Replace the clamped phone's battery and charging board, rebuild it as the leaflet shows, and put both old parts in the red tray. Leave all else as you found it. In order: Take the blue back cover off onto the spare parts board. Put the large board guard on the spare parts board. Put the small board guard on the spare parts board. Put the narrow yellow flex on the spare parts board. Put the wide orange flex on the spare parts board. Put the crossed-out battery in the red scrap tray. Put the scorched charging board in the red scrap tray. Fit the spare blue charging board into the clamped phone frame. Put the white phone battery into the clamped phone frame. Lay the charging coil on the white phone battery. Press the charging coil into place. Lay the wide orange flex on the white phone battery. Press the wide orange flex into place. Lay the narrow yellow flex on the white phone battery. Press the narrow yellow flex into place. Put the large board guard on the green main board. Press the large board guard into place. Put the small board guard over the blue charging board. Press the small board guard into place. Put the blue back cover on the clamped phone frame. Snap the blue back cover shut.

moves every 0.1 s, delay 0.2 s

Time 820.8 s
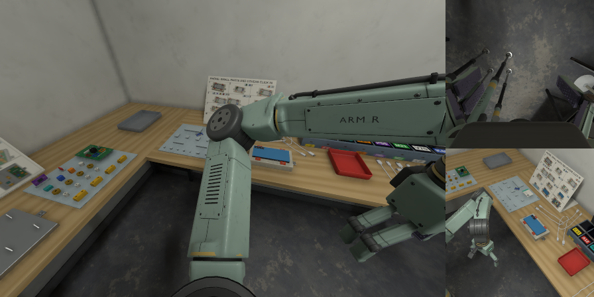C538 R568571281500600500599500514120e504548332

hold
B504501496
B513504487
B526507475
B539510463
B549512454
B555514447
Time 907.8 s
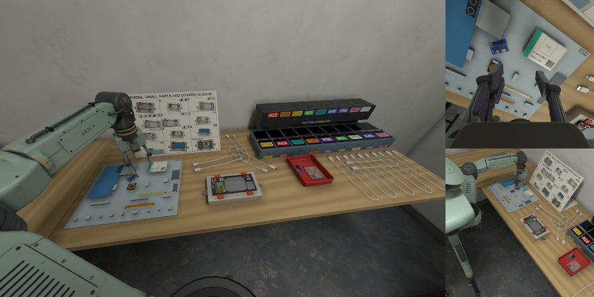C538 R416606363500600500577500563056e414553273

R478514498500492501500
R488518499500496501500
R495517500
R499513500
R501508500
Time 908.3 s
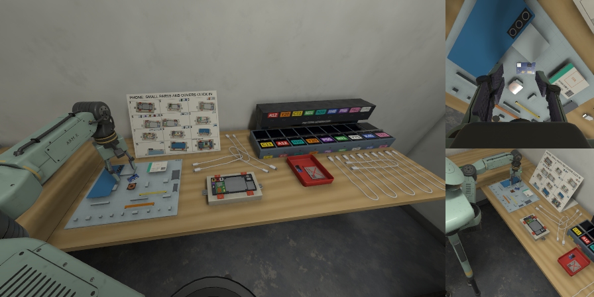C538 R400614362500600500564500577056e412558272

hold
hold
hold
hold
R500501500500499500460
R499503500500499499460
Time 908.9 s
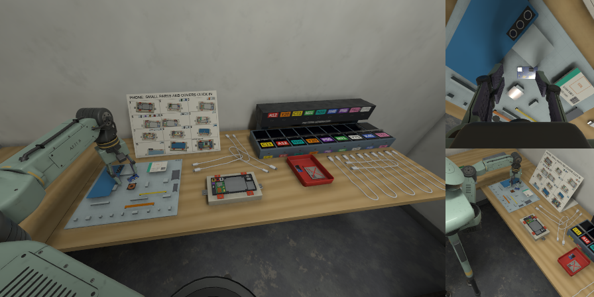C538 R400617362499600500564501577056e412559272

R499505500500500499460e500500500
R500505500500500500460
R501505500
R500506500
R500506500
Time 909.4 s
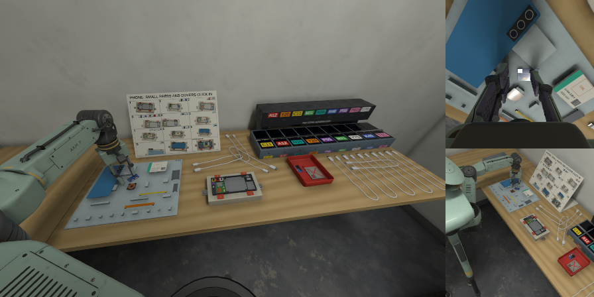C538 R400619362500600500563500578029e411560272

R500506500
R500505500
R500504500
R500502500
hold
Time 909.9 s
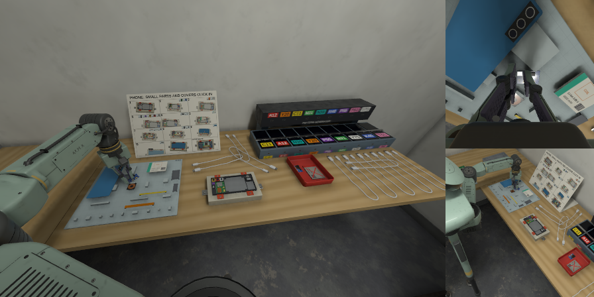C538 R400622362500600500563500578013e411561272

R500501500500500500494
hold
hold
R500501500
hold
hold
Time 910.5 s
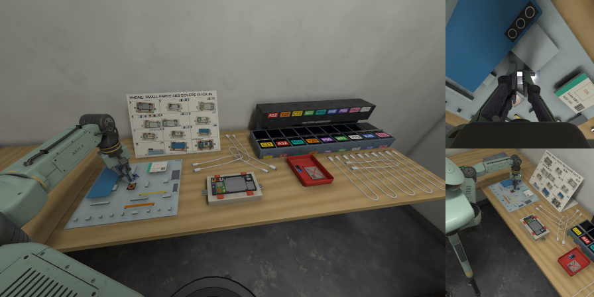C538 R400622362500600500563500578008e411561272

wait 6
R500492500
R500483500500501500500
R502473500e504485501
R506469500500503500500e505482501
R517473499500509500500
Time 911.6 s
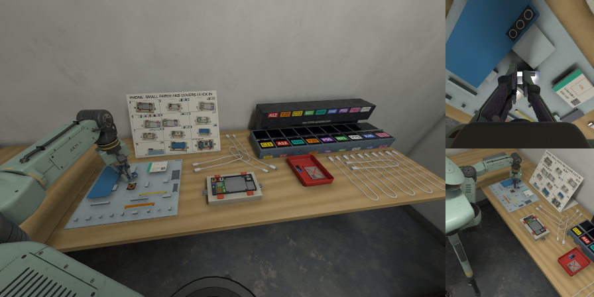C538 R400617362500600500564500577008e411560272

R527483498500514501500
R533489497499517501500
R536491498499519501500e502493498
R536492498500519500500e502492498
R536492497500519500500
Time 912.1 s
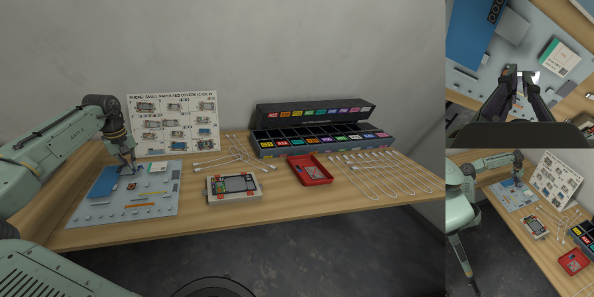C538 R414605361498600500581502558008e413552271

R535493497500519501500
R536494498500518501500
R536495498500518500500e502497503
R536495497500519500500e503495504
R535495497500519500500e503496505
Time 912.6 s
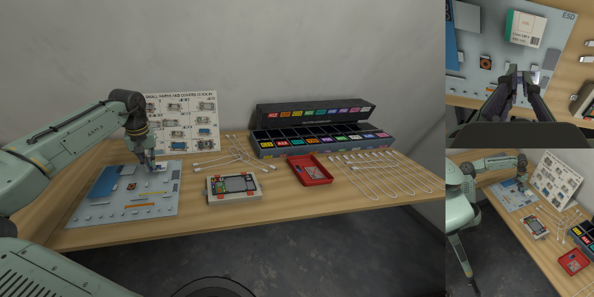C538 R432602359496600501595503530008e414550271

R536495498500519500500
R535496498500518501500
R535497497501519501500
R536497497501519500500e503500509
R536498497500518500500e505498512
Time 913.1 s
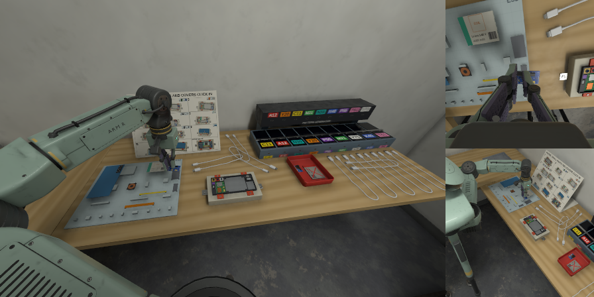C538 R451600358495600503600505495008e416549274

R536499498500518500500e506498514
R535499498501519500500e505500513
R536499497501520500500e506501515
R536500497501519500500e507501516
R536501498501518500500
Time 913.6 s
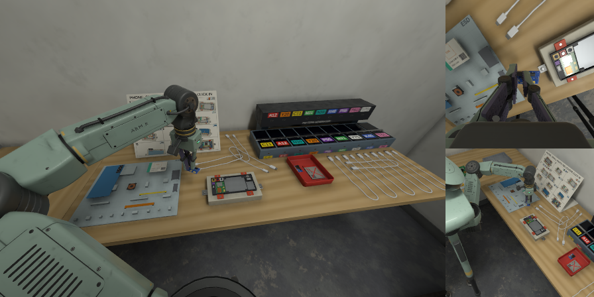C538 R473599356496600507590506457008e419548282

R535501497501518500500
R536502497501519500500
R536502497501519500500e511502520
R536503498501519500500e512501520
R535503498501518500500e513501520
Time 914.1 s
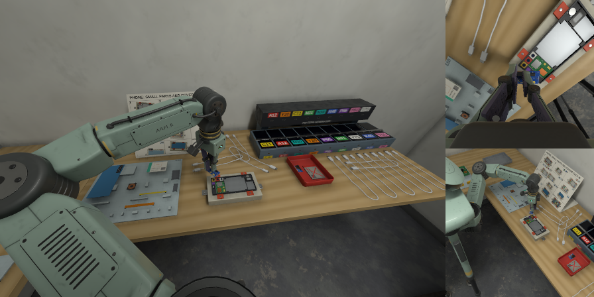C538 R490599355498600509572508431008e422549290

R536504497501519499500e513505521
R537505497501519499500e514505521
R536505497501519499500e517504522
R535505497501518500500e517503521
R534506498501517499500e517504520
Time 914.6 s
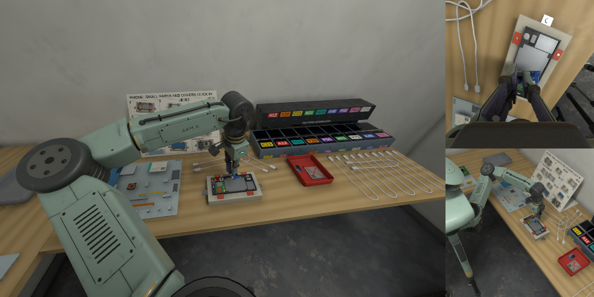C538 R512602354502599511540509409008e431551304

R530507498501516499500
R522510498500512500500
R514514499500507500500
R507515500500504499500
R502513500
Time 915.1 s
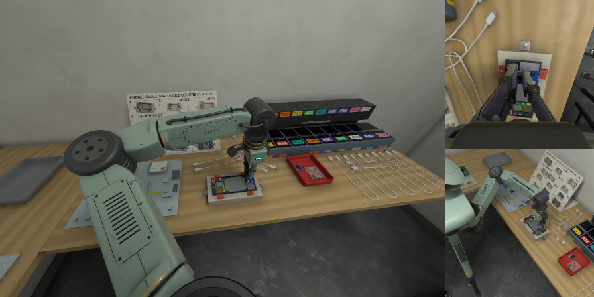C538 R526607353505599511517510402008e439554313

R500508499
hold
hold
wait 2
R500502501501500500500
R499505501
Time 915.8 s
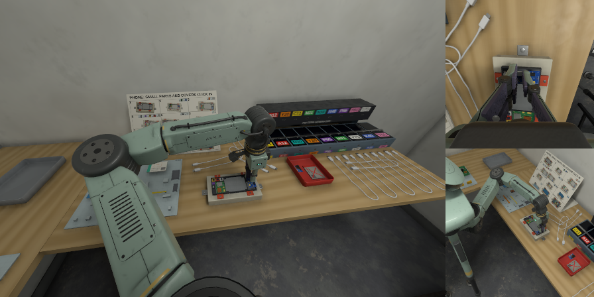C538 R526610352506599511515510402008e438556313

R499505500
R500504500
R501502499
R501502497
R500502497
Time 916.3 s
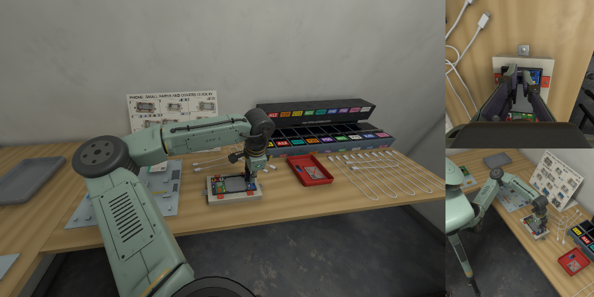C538 R526612353506599512515511402008e438557314

R499503499
hold
R498503499
R497502499
hold
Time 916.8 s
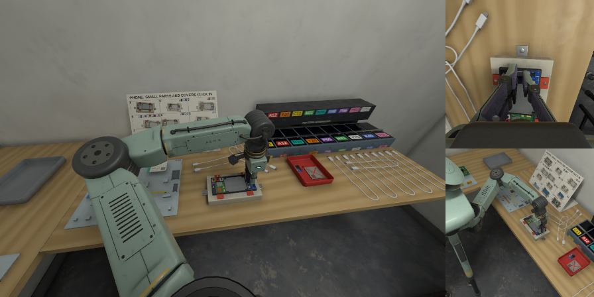C538 R526613352506599512515511402008e438558313

hold
R500501499500500501506
hold
hold
hold
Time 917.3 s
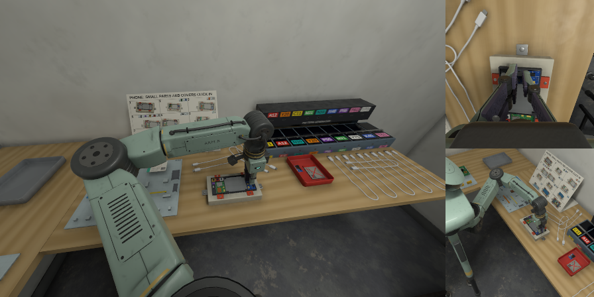C538 R526613352506599512516511402008e437558313

R500499501
R500496501e500496499
R500492500e500493498
R500491500
R500493500
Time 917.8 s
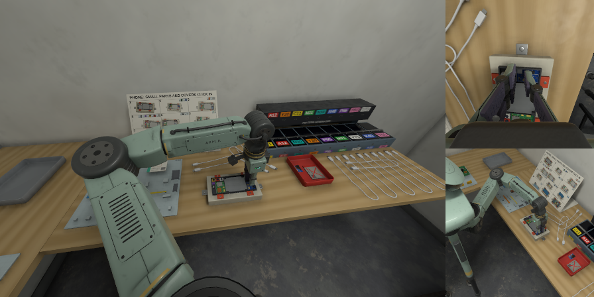C538 R526613352505599512515511402014e438556313

R500497500
hold
hold
R500493500
R499486500500499500500
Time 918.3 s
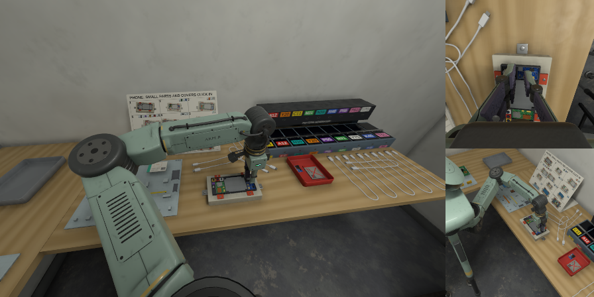C538 R526610352505599512515511402014e438555313

R493486502501497499500
R486491504501494499540
R478496506501490499540e485498485
R471500508502487498540e481498479
R465501509502485498540
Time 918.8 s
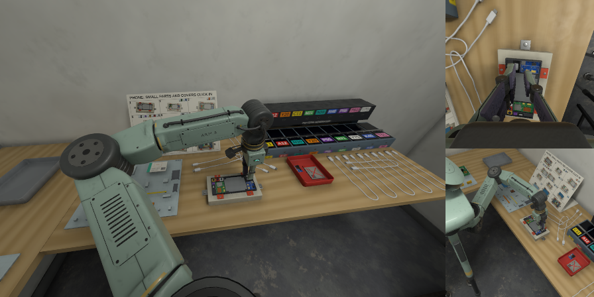C538 R523605353506599513520512403014e436554310

R461502510502483497540
R460502511502482497540
R459502511503482498540e480503473
R459501511503482498537e483501474
R459501511503482498500e485502475
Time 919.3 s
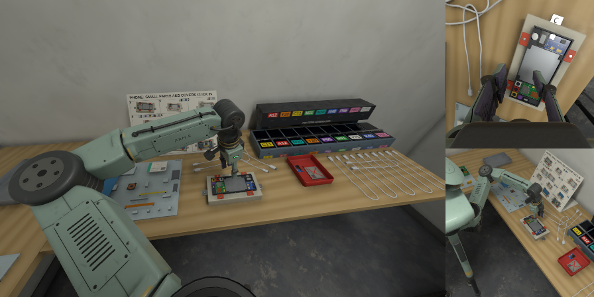C538 R504606358506598518548513413052e425556298

R459502511502482498500e487503477
R459502511502482498500
R458501511503482497500
R459501511503482497500
R459502511502482498500e492502482
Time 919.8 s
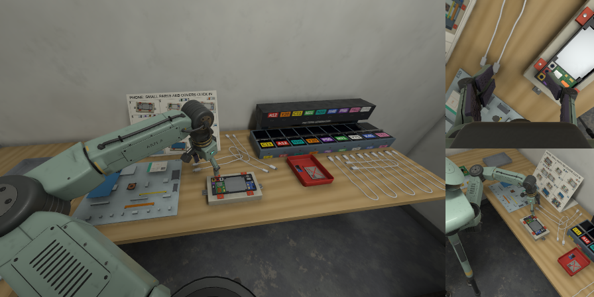C538 R479606364503597525577514437088e415559282

R460502510502482498500e494500484
R459501511503482498500e495501486
R459501511503482498500e495503487
R459502511503482498500e496503489
R458502511503481498500e497502491
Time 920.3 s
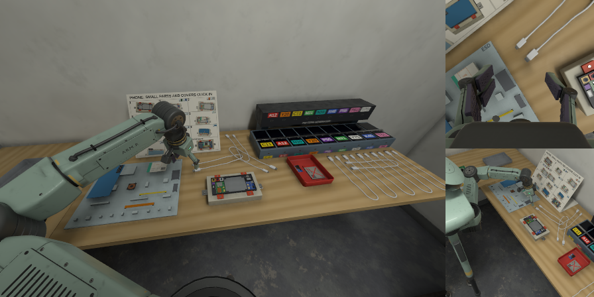C538 R459607370499596529593512464088e412560275

R459502510502482498500
R459501510502482498500
R463502510503484498500
R469503509503486498500
R477508506502490499500e499502498
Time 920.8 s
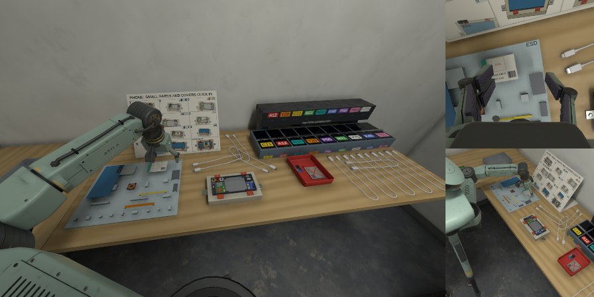C538 R436608375493595532600508498088e411562271

R486513503501494500500
R493514502
R498513501500499500500
R500508500
hold
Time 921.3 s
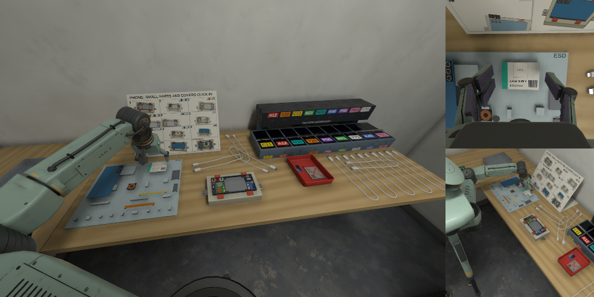C538 R425614378490594533599506515088e410565271

hold
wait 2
R501505499
R501509499501500500500
R500510499
R500507500
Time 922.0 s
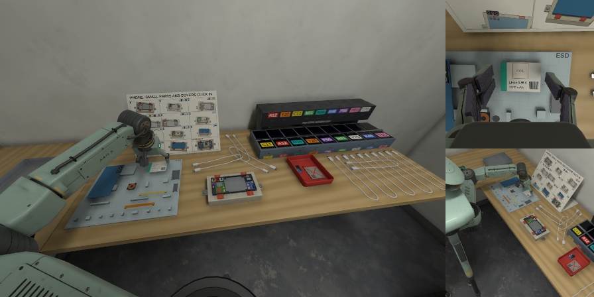C538 R426616378490594533599506515088e410567270

R500505500
R500504500
hold
hold
R500500500500500500486
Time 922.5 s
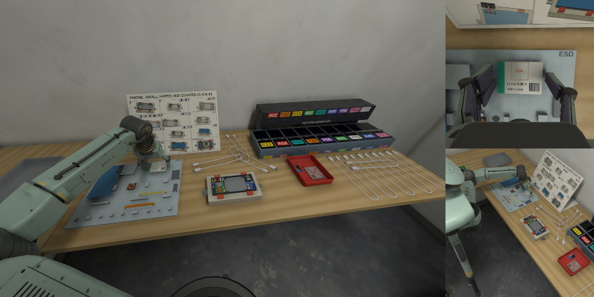C538 R426619378490594534599506515088e409569270

hold
hold
hold
hold
hold
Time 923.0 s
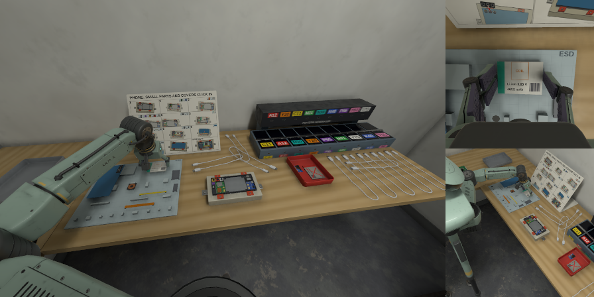C538 R426619378490594534599506515081e409569270

hold
hold
R500492500
R501483500e502488501
R505476498
R511475496
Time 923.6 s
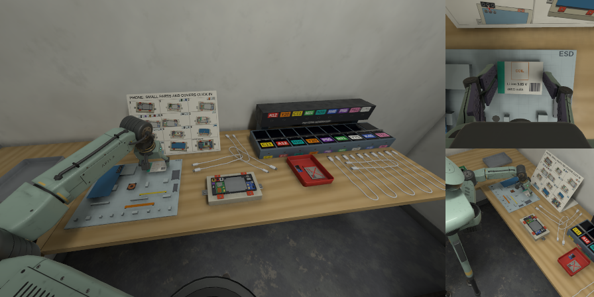C538 R426618378490594534599506515080e409568270

R522483493499500500500
R534492490
R543497486499500501500e503489503
R547497484e504487504
R549497484499500500500e505489508
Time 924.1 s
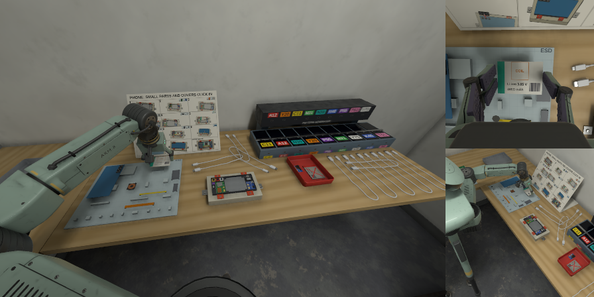C538 R437609374489594533599506515080e411560270

R550498484e506491512
R550498484498501500500e507490515
R551497484e509488518
R550497484e511488520
R549498484499500500500e513488522
